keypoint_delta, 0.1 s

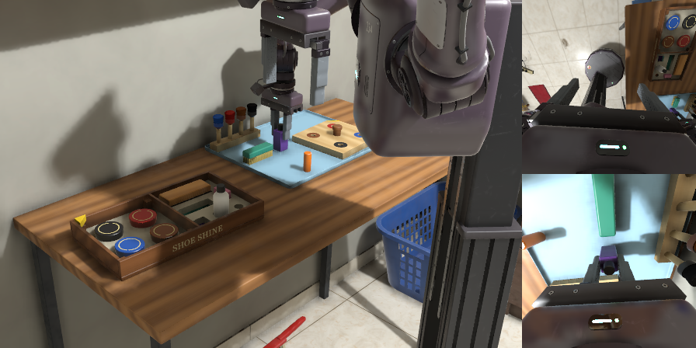R 60 679 1620, 0 100 0, -71 0 70, 30. L 51 315 940, 0 100 0, -56 0 83, 110. Base. Camera 734, 0 44 90, 100 -1 0

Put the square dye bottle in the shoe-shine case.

R499472497496499504502499497 L500500500500500500500500500
